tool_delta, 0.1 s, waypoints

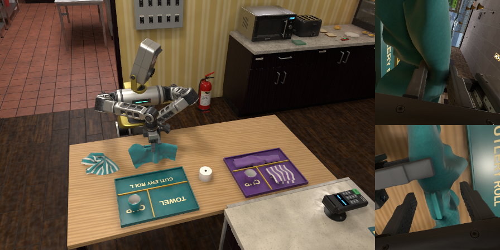R -152 1029 1230, -2 100 6, 29 7 -95, 64. L -112 1044 1250, 29 4 -96, 1 -100 -4, 27. Base. Camera 1178, 2 58 81, 100 -4 0

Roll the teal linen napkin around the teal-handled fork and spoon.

R500501515502500499500 L500500500501500500497
